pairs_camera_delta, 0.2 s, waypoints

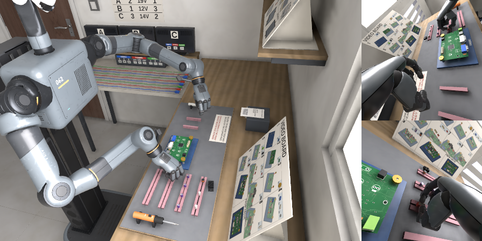R -33 235 1062, 7 79 61, 86 26 -43, 0, tips 17 36 107, 25 56 108, 6 44 73, -13 40 64. L 98 -46 1260, 6 79 61, -32 -56 76, 16, tips 17 -23 108, 26 -69 109, 6 -44 75, -13 -40 66. Base. Camera 1653, -6 -79 -61

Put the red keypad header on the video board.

R: position x=+0 y=-5 z=-4 thumb thumb_x=+1 thumb_y=+5 thumb_z=-2 index index_x=+0 index_y=-5 index_z=-2 middle middle_x=+0 middle_y=+0 middle_z=-3 ring ring_x=+0 ring_y=+0 ring_z=-3 | L: position x=+0 y=+0 z=+0 grip=-1 thumb thumb_x=+0 thumb_y=-1 thumb_z=+0 index index_x=+0 index_y=+0 index_z=+0 middle middle_x=+0 middle_y=+0 middle_z=-1 ring ring_x=+0 ring_y=+0 ring_z=+0 | base forward=+0 left=+0 turn_left=+0.0
